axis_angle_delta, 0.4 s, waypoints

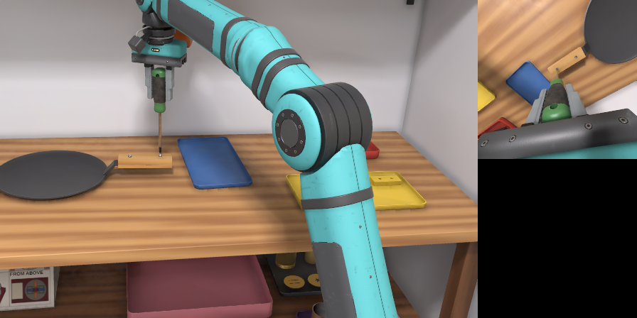R 714 476 205, 3 -1 -100, 16 99 -1, 32. Camera -545 247 636, 91 3 -42, 6 -100 6

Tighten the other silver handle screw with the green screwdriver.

position: -0.1 0.1 0.0; rotation: 0.01 0.00 1.00 59.5; gripper: 2.2
